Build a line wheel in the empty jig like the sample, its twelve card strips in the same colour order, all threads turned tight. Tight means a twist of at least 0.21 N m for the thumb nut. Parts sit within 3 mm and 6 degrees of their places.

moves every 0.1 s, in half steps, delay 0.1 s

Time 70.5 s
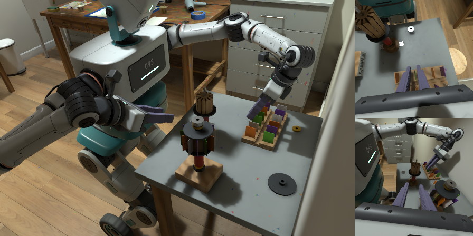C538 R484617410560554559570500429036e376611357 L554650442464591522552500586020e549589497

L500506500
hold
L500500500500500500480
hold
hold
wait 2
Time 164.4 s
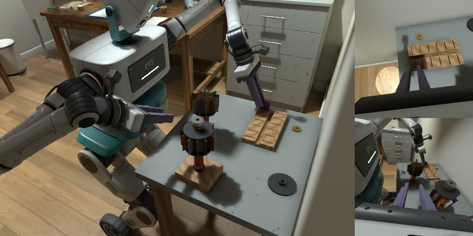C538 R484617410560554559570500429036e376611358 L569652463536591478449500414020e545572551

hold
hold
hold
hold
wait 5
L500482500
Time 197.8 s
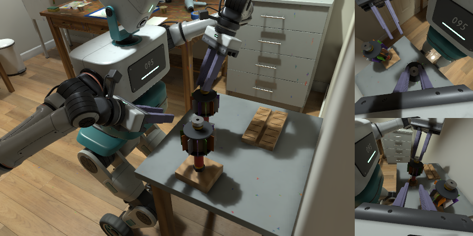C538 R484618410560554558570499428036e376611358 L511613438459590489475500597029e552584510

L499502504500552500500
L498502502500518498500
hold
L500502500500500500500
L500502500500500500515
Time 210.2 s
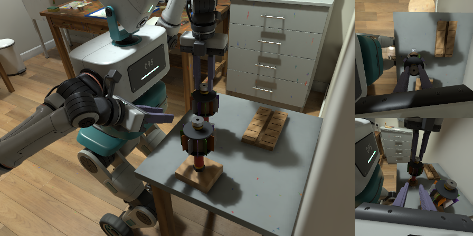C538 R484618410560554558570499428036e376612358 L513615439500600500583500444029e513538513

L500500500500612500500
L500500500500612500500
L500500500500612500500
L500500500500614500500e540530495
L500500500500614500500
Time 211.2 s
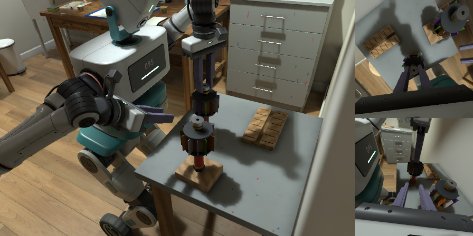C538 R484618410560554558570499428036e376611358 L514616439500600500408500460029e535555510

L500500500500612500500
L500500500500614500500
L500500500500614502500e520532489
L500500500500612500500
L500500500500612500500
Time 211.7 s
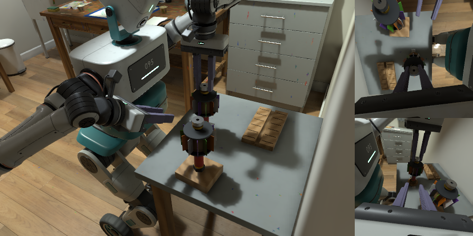C538 R484618410560554558570499428036e376612358 L514616439500600500421500561029e542564507

L500500500500614500500e510520492
L500500500500614500500e503506497
L498500500500614500500e498498500
L500500500500612500500e500502500
L500500500500612500500e500500500
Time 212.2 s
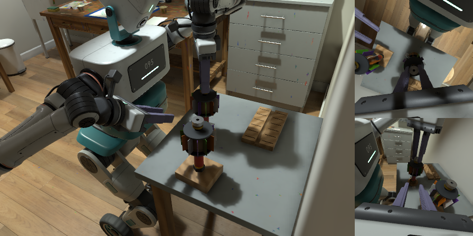C538 R484618410560554558570499428036e376612358 L513616439500600500516500599029e543567505

L500500500500614500500e500500500
L500500500500614500500e500498500
L500500500500614500500e498498500
L500500500500614500500e500502500
L500500500500614500500
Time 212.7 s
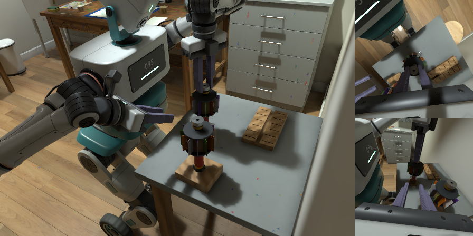C538 R484618410560554558570499428036e376612358 L514616439500600500594500534029e543567506

L500500500500614500500e511526485
L500500500500604500500
L500500500500566500500
hold
hold
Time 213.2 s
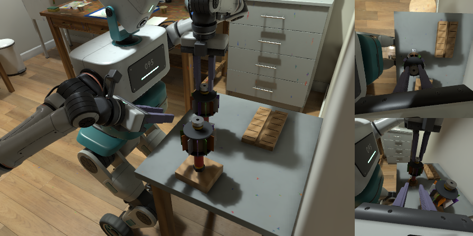C538 R484618410560554558570499428036e376612358 L514616439500600500593500463029e545572503

hold
L500500500500500500513
hold
hold
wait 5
L500500500500452500500
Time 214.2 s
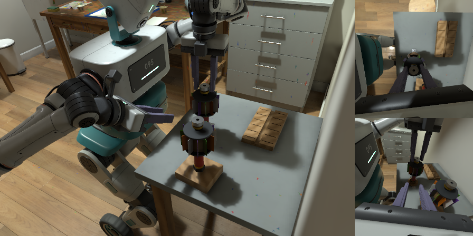C538 R484618410560554558570499428036e376612358 L514616439500600500593500463042e545572503

L500500500500404500500e489470515
L500500500500388500500
L498500500500388500500
L498500500500388500500e485468514
L500500500500386500500
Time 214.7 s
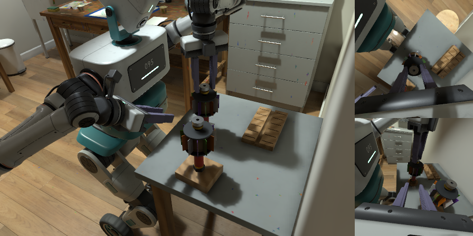C538 R484618410560554558570499428036e376611358 L513616439500600500588500548042e542564506

L500498500500386500500e481468515
L500500500500388502500
L500500500500388500500e477466515
L502500500500386500500
L500498500500386500500
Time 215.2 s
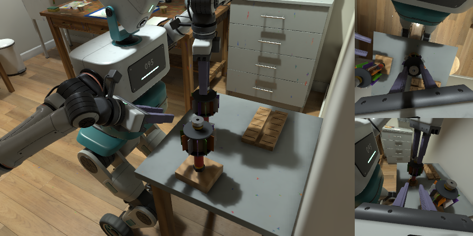C538 R484618410560554558570499428036e376611358 L514616439500600500500500600042e536555510

L500500500500388500500e470466513
L500500500500388500500
L498500500500388500500
L500500500500388500500e463466508
L500500500500388500500
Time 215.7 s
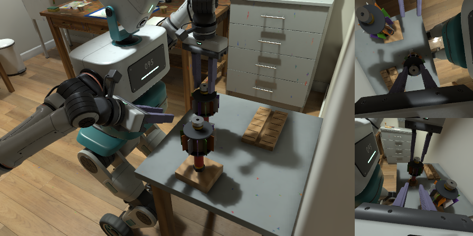C538 R484618410560554558570499428036e376612358 L513616439500600501412499548042e527546512

L500498500500386498500
L500500500500386498500e454468504
L500500500500388500500
L500500500500388500500e478486501
L500500500500388500500e496498501
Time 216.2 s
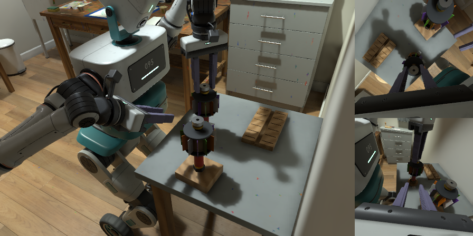C538 R484618410560554558570499428036e376611358 L513616439500600500416500446042e517539513

L500500500500388500500e500500500
L500500500500386500500e498498500
L500500500500386500500e500500500
L500500500500388500500e500500500
L500500500500388500500e504502499
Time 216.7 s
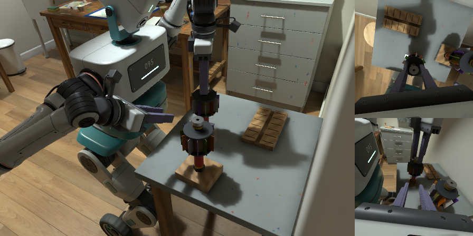C538 R484618410560554558570499428036e376612358 L513616439500600500507500400042e517539513

L500500500500386500500e504502499
L500500500502386500500
L500500500500388500500e464482496
L500498500500396500460
L500500500500434502460
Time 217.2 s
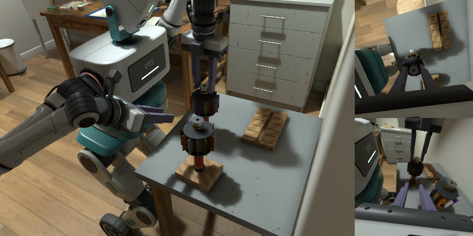C538 R484618410560554558570499428036e376611358 L513616439500600500590500457042e511536513

L500500500500476500460
L500500500500496500468
hold
hold
L500500500500548500500
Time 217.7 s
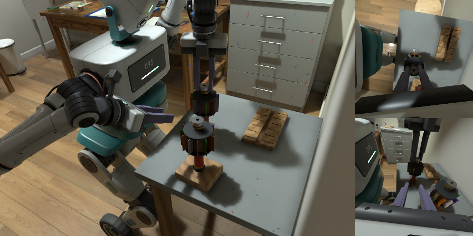C538 R484618410560554558570499428036e376611358 L514616439500600500597500477029e510536513

L500500500500596500500
L500500500500612500500
L500500500500612500500
L500500500500614500500
L500500500500614502500e543530499
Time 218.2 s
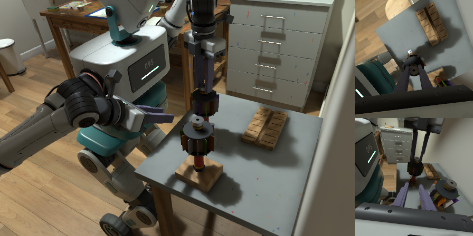C538 R484618410560554558570499428036e376612358 L513616439500600500543500410029e523543513

L500500500500612502500
L500500500500612500500
L500500500500614500500
L500500500500614502500
L500500500500612502500e529532493
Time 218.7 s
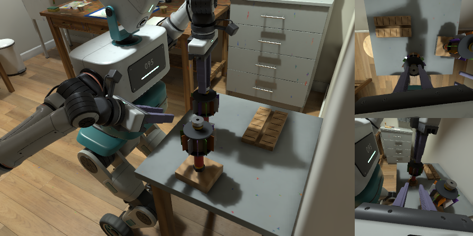C538 R484618410560554558570499428036e376611358 L513616439500600500441500419029e533552511

L500502500500612500500
L498502500500614500500
L500502500500614502500
L500502502500612502500e520530489
L500502502500612500500
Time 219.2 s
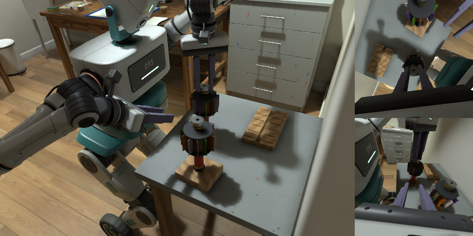C538 R484618410560554558570499428036e376612358 L514616439500600500401500513029e540561508

L498502500500614500500
L500502500500614500500
L500502500500612500500e506514492
L500502500500612500500e502504498
L500502500500614500500e498498500
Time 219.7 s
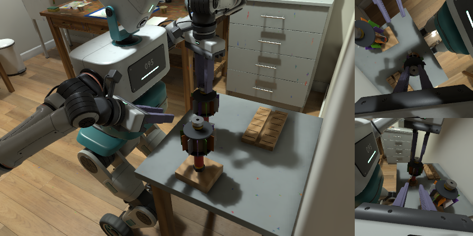C538 R484618410560554558570499428036e376612358 L513616439500600500463500593029e543567506

L500502500500614500500e500500498
L500502500500614500500e500498498
L500502500500614500500e498496500
L500502500500612500500e500502498
L500502500500612500500e500500498
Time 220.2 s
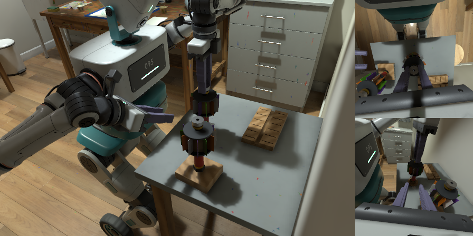C538 R484618410560554558570499428036e376612358 L514616439500600500564500577029e543567506

L500502500500614500500e501504496
L500502500500614500500
L500502500500614500500
L500502500500606500500e511528485
L500502500500566500500
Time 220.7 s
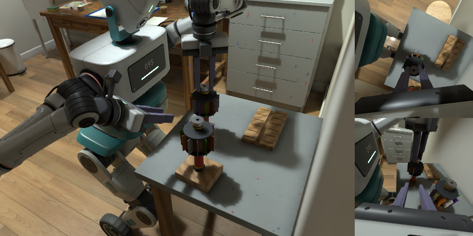C538 R484618410560554558570499428036e376611358 L514616439500600500598500482029e545572503

L500502500500524500500
hold
hold
L500502500500498500513
hold
hold
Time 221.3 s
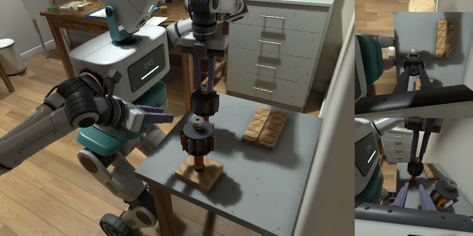C538 R484618410560554558570499428036e376611358 L514616439500600500593500463029e545573502

L500500500
hold
hold
hold
L500500500500452500500
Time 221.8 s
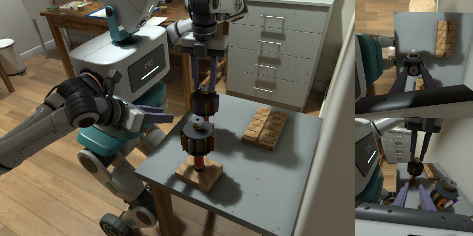C538 R484618410560554558570499428036e376611358 L514616439500600500593500463042e545573503

L500500500500406500500e491474514
L500500500500388500500
L498500500500388500500
L500500500500388500500e485468516
L500500500500386500500
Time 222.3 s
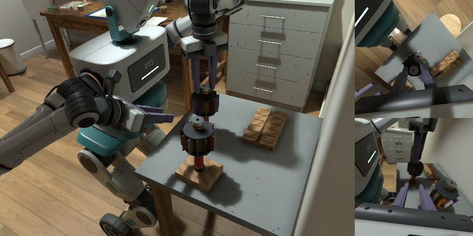C538 R484618410560554558570499428036e376611358 L513616439500600500582500557042e542565506

L500500500500386500500e481466515
L500500500500388500500
L500498500500388500500e479466515
L500500500500386500500
L500500500500386500500e474468512
